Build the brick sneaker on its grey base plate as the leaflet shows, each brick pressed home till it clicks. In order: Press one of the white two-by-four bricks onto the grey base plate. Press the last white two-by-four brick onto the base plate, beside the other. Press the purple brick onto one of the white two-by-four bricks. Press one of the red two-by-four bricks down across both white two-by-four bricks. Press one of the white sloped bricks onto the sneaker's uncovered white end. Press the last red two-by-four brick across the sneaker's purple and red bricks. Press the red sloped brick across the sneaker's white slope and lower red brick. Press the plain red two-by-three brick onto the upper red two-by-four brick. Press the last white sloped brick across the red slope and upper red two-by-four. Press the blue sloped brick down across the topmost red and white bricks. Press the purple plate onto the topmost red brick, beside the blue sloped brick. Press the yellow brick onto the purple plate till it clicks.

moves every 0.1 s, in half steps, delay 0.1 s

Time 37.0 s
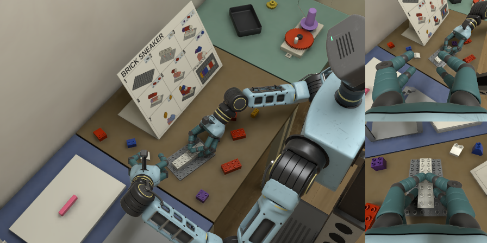C556 R507851458436557449438500578000t519492630i519506630m481521631r481477631e616827502 L473809423508557582600500490044t519530631i519470631m481469631r481530631e532810350

Ri500518500
Ri500511500r500497500
hold
Ri500502500
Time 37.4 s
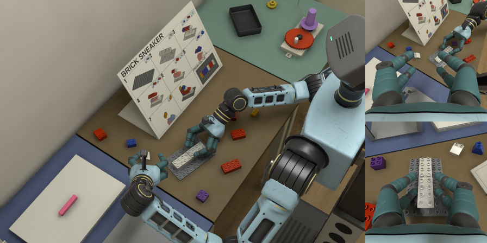C556 R506852459436557449438501578035t519474631i519525631m481526631r481474631e617827503 L473809423508557582600500490044t519530631i519470631m481469631r481530631e532810350

R504496500
R502484500
R504472500t500508500i500493500m500493500r500507500
R504464502t500513500i500488500m500488500r500512500
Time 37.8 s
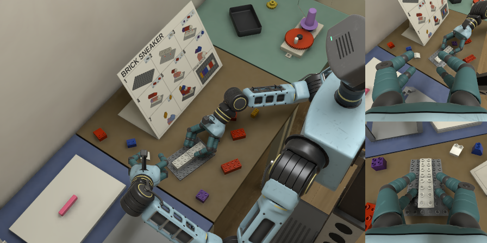C556 R507850459436557449438500578037t519473631i519527631m481527631r481473631e617827503 L473809423508557582600500490044t519530631i519470631m481469631r481530631e532810350

R506466502i500488500m500488500
R506476502t500506499i500495500m500495500r500505500
R506486502t500502500i500496500m500496500r500505500
Rt500504499i500496499m500496499r500504499
